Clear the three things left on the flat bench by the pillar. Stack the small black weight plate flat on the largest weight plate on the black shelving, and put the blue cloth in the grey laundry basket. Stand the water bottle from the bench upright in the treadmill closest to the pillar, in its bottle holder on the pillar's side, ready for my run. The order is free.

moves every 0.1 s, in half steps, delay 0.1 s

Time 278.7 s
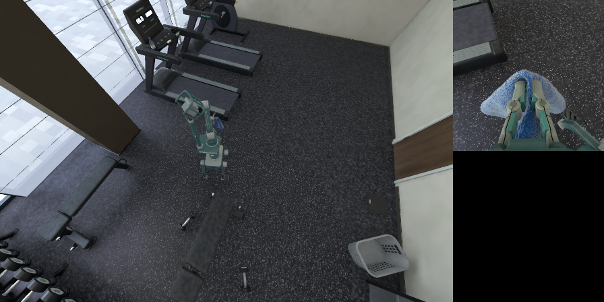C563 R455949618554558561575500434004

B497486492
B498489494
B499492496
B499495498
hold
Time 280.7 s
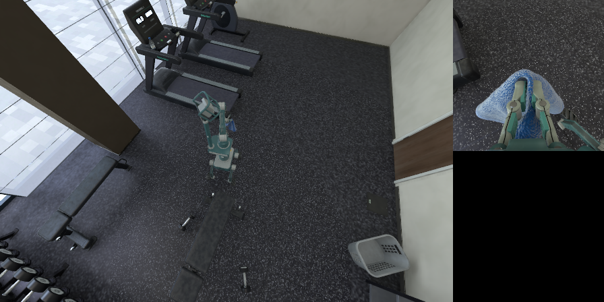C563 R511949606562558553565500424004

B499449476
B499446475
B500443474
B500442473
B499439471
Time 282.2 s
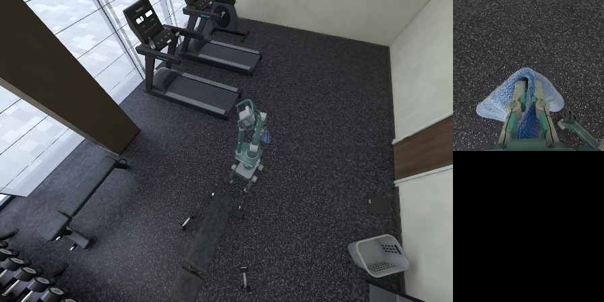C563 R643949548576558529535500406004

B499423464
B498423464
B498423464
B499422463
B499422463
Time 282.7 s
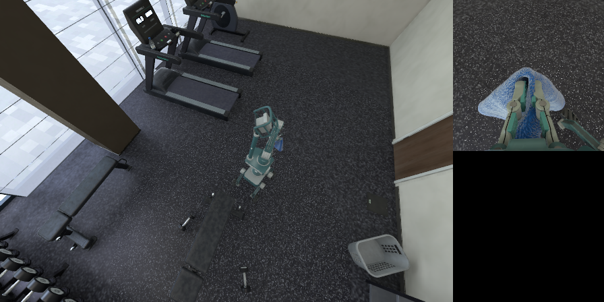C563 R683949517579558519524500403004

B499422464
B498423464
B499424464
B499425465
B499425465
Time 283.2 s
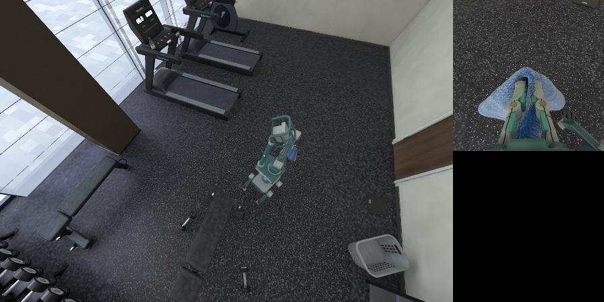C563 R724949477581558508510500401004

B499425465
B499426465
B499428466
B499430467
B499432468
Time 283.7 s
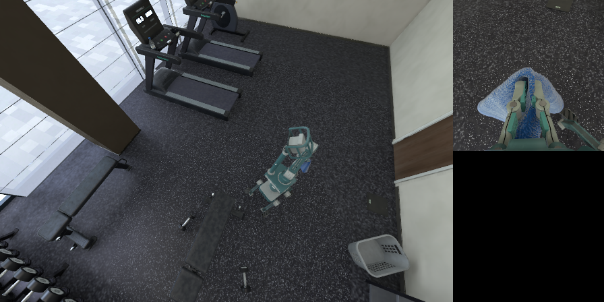C563 R758949434582558498497500400004

B499434469
B499435470
B499437470
B499438471
B499441473
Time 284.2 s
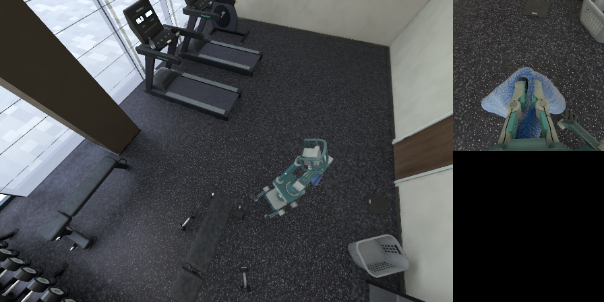C563 R785949388581558487484500401004

B500444474
B500446475
B500449476
B500452477
B500454478
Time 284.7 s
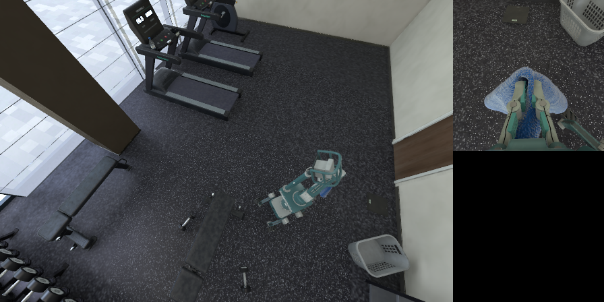C563 R801949351579558480475500403004

B500457480
B500460481
B500464483
B500467484
B500470486
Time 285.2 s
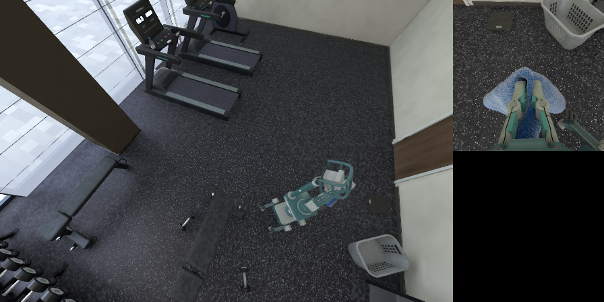C563 R811949323578558474468500405004

B500473487
B500476489
B500480491
B500483492
B500487494
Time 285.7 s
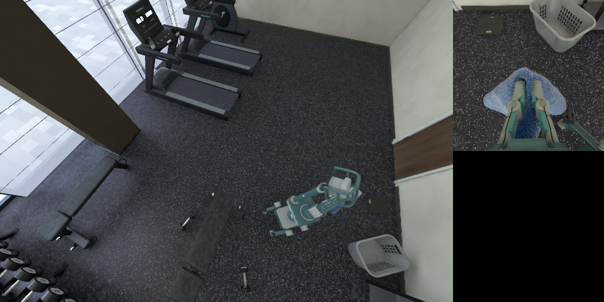C563 R816949306576558471464500407004

B500490495
B500494497
hold
hold
hold
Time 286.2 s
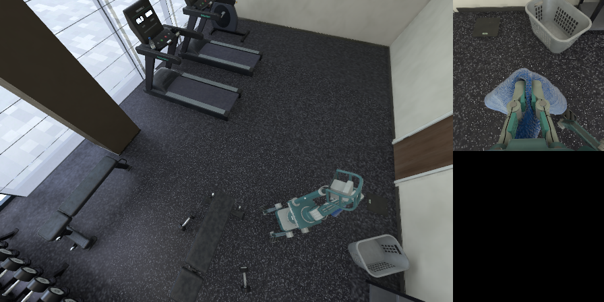C563 R817949300576558470463500407004

hold
B500499500
B502496499
B505491499
B509485498
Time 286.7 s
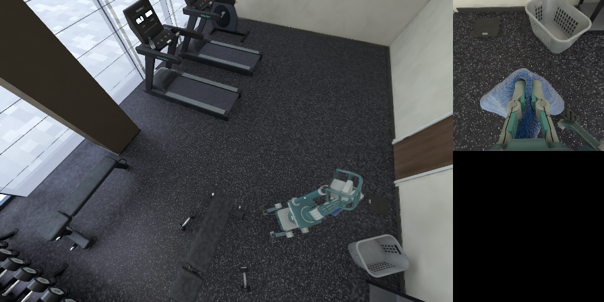C563 R817949301576558470463500407004

B513479497
B517473496
B520469495
B522464494
B525460494
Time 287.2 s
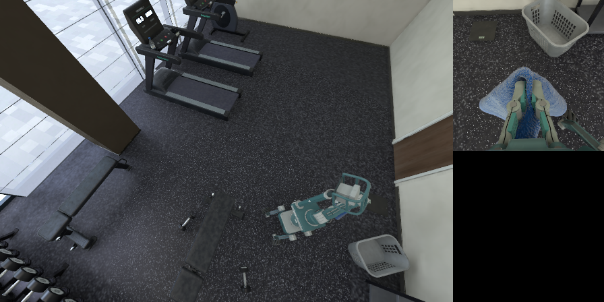C563 R828949289576558469462500408004

B528456493
B530451492
B532447491
B534444491
B536442491
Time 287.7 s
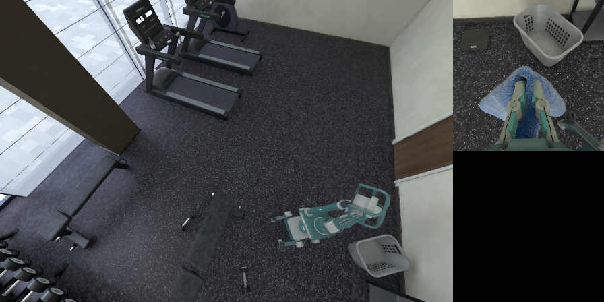C563 R848949265575558467459500409004

B537440491
B538439490
B539437490
B538437490
B538437490
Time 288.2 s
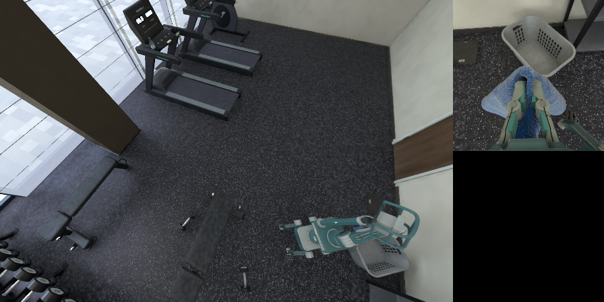C563 R877949230573558464456500410004

B538439490
B538440491
B537441491
B535443491
B533445491
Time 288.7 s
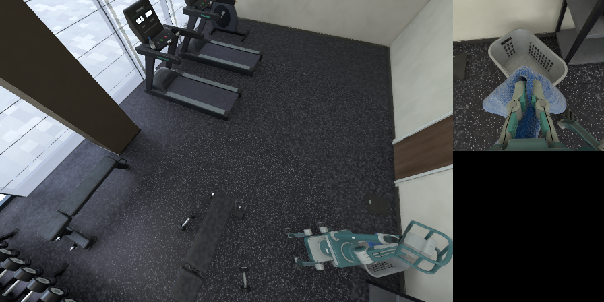C563 R900949200572558462453500412004

B531449492
B529453493
B526458493
B523462494
B521467495
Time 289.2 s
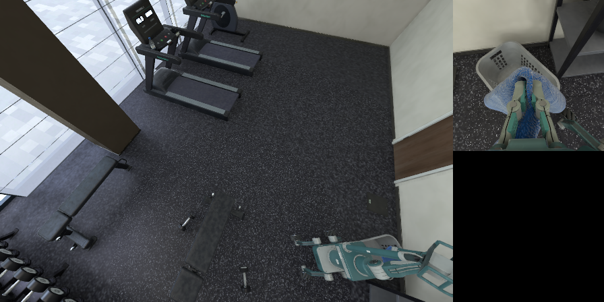C563 R920949171571558460450500413004

B518471495
B514477496
B511483497
B507489498
B504494499
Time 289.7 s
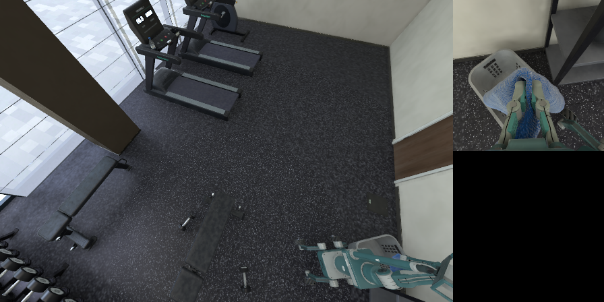C563 R930949156570558458449500414004

hold
hold
hold
hold
hold
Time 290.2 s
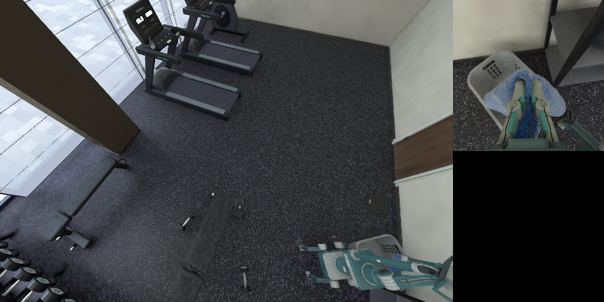C563 R931949155570558458449500414004

hold
hold
hold
hold
hold
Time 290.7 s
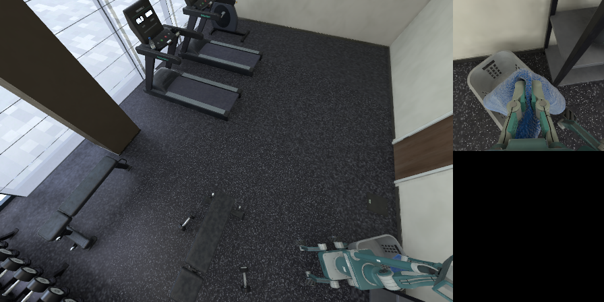C563 R931949155570558458449500414004

hold
hold
hold
hold
hold
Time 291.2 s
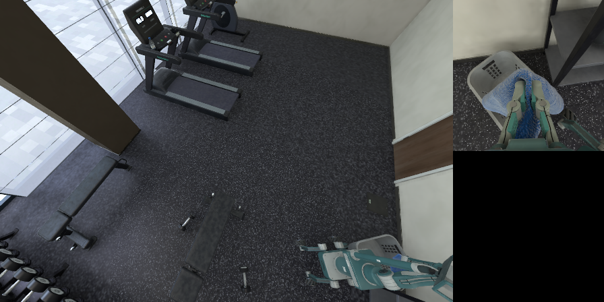C563 R931949155570558458449500414004

hold
hold
hold
hold
hold
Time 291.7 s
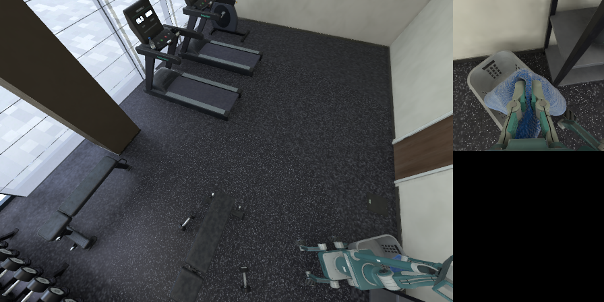C563 R931949155570558458449500414004

hold
hold
hold
hold
hold
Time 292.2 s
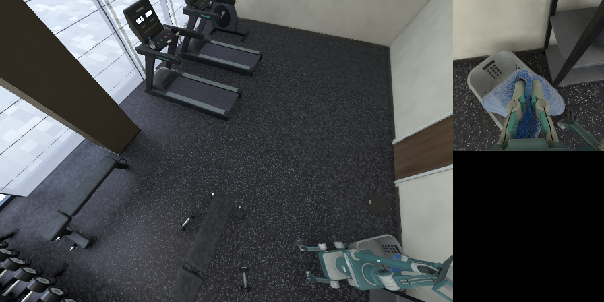C563 R931949155570558458449500414004

hold
hold
hold
hold
hold
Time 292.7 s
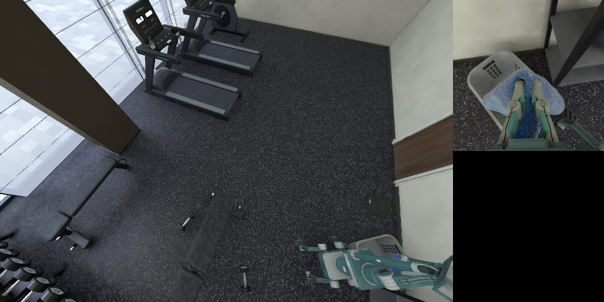C563 R931949155570558458449500414004

hold
hold
hold
hold
hold
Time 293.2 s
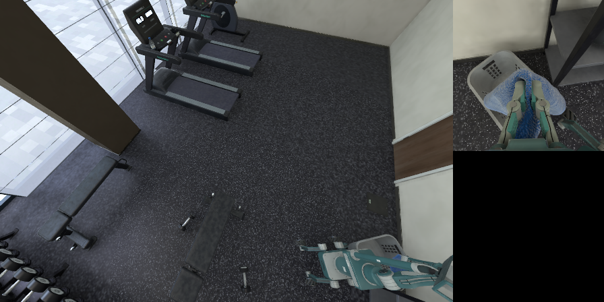C563 R931949155570558458449500414004

hold
hold
hold
hold
hold
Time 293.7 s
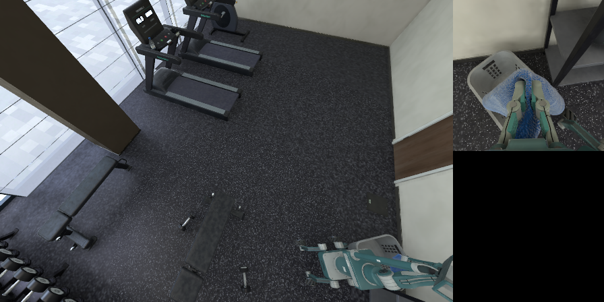C563 R931949155570558458449500414004

hold
hold
hold
hold
hold
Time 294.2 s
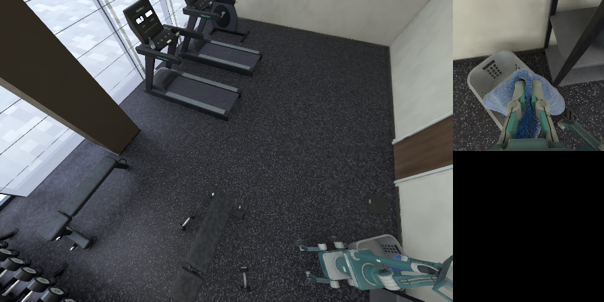C563 R931949155570558458449500414004

hold
R510514501
R523536504502500501500
R536560507503502505500
R546576510505502507500
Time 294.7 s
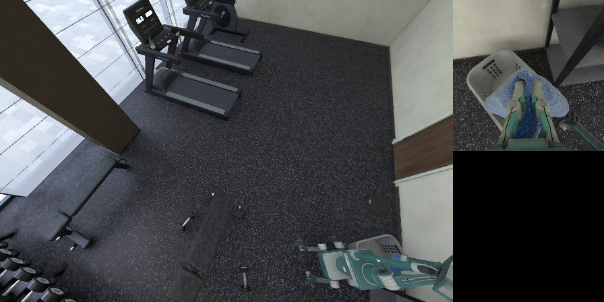C563 R935954155570558458449500414004

R552586513505502507500
R555590512503500505500
R555590512503500505500
R555592512505500507500
R549592513506500508500
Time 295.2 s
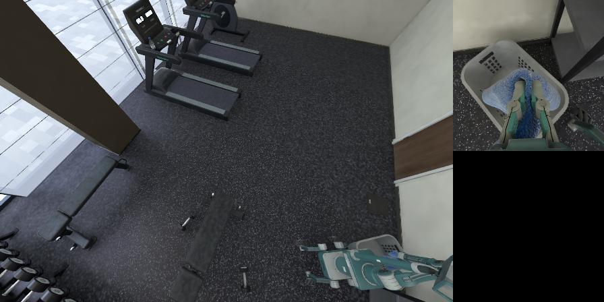C563 R950979159565564459448499415004

R543596511506502508500
R535600508508502509500
R528602508509500511500
R519604506508500512500
R512606505510500513500
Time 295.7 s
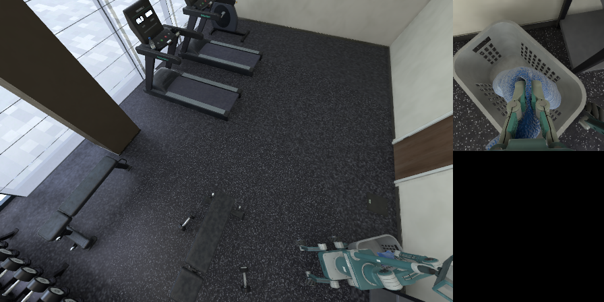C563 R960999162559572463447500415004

R503608503510500513500
R494606500510500516500
R484606500511500518500
R480606499513500516500
R479606498511500515500
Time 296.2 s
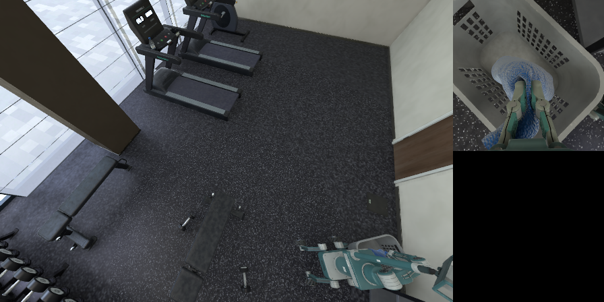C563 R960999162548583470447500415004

R479604498510500516500
R483594499510500513500
R486582498509500511500
R490564499505500507500
R493554499502500504500
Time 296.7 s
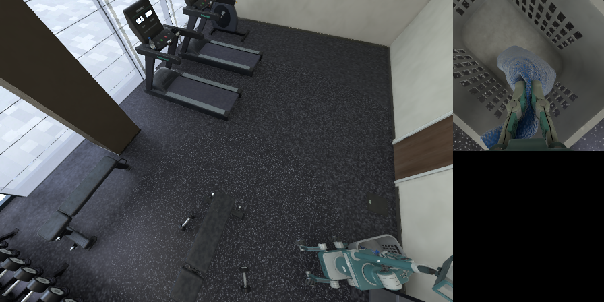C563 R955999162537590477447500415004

R497544500
R498536499502500501535
R500518500
R498504499
hold
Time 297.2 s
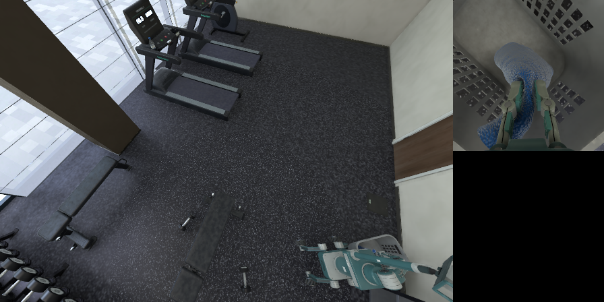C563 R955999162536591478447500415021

hold
hold
hold
hold
hold
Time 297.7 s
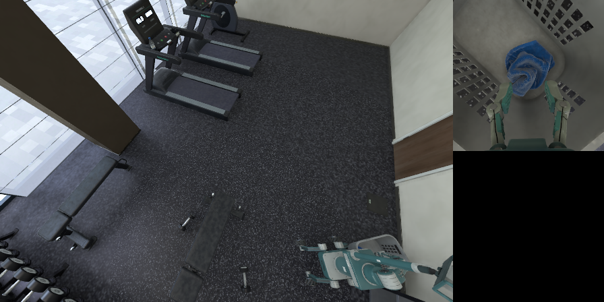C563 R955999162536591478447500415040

hold
R499496502
hold
hold
hold
R500478500501500498508
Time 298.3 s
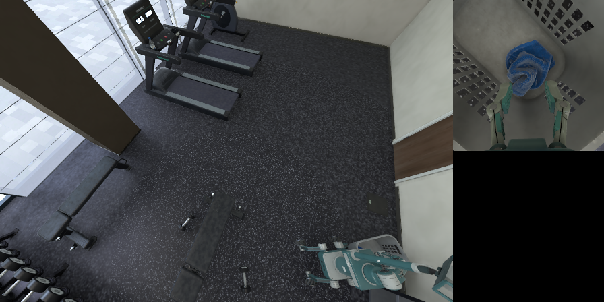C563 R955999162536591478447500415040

R500454500501500498521
R500426500498500499500
R497408497497500497517
R494396498495500493500
R491392498493500489504
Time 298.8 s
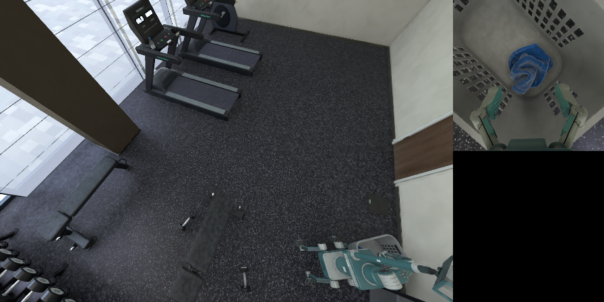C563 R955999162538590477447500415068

R490392497492498485500
R488392495490498484500
R487392497489498482500
R487390497488500480500
R487390497487500478500
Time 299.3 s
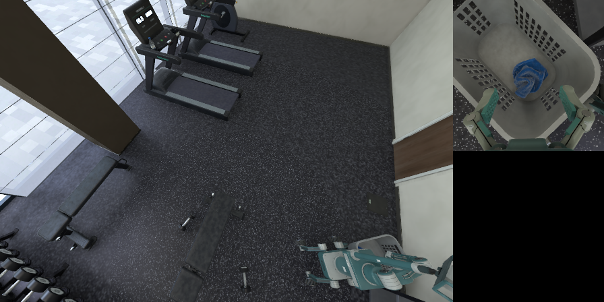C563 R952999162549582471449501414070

R487390497487498478500
R488398495486498480500
R488404495487498481500
R490426497490500487500
R494450498493500489500
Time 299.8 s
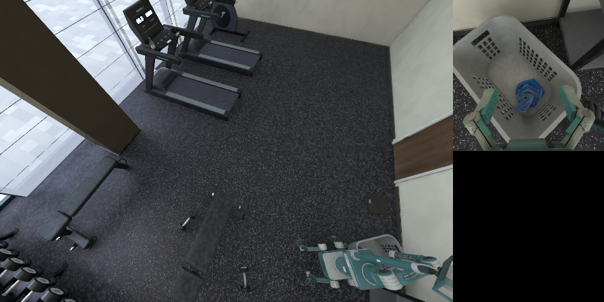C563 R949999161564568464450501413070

R497474497
hold
hold
hold
hold
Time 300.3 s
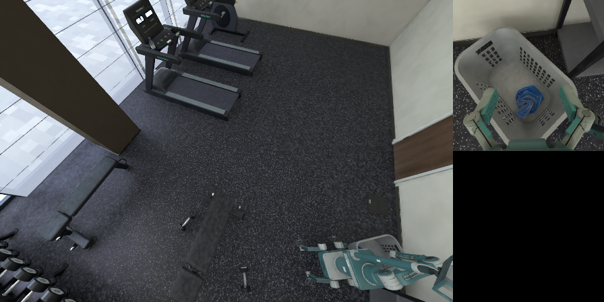C563 R948997161567564462450500413070

hold
hold
hold
hold
hold
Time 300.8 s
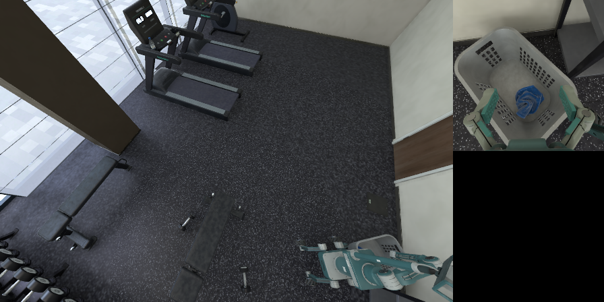C563 R948997161567564462450500413070

done
